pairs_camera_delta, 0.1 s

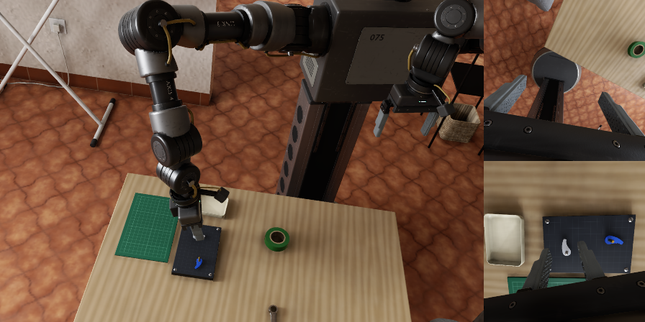R -106 165 1220, 15 67 73, 10 72 -68, 40. L 376 -73 1162, -10 69 72, -98 3 -18, 110. Camera 1046, 10 -69 -72

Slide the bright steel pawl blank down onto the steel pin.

R: position x=+4 y=-44 z=-11 rotation rx=+0.1 ry=-0.1 rz=+0.0 | L: position x=+0 y=+0 z=+0
